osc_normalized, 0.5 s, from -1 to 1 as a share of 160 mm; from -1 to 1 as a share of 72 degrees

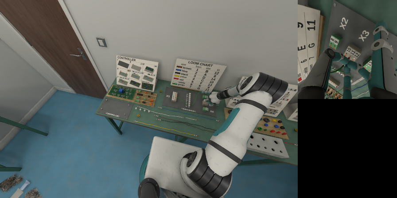R 673 -186 916, 29 22 -93, -87 47 -15, 2, tips 0 -9 132, 100 -32 140, 6 5 130, -6 8 134, -89 -28 145. Base. Camera 11 203 1761, 53 14 -83, 25 -97 0

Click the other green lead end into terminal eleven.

[-0.004, 0.047, -0.048, 0.000, 0.000, 0.000, 1.00, 0.000, 0.000, 0.000, 0.000, 0.000, 0.000, 0.000, 0.000, 0.000, 0.000, 0.000, 0.000, 0.000, 0.000, 0.000, 0.000, 0.000, 0.000]
